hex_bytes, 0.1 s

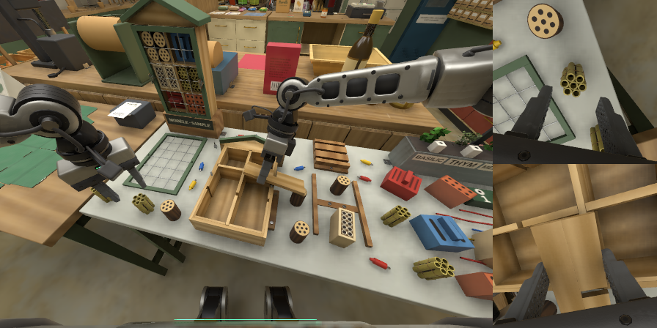R 47 353 281, -25 94 -24, 23 30 92, 57. L -284 337 216, 0 100 0, -76 0 -65, 50. Base. Head 0 49. Camera 442, 0 75 66, 100 0 0

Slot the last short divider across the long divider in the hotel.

80E7E97B880080080092C82C7C37DA83380682BA32800800800800800
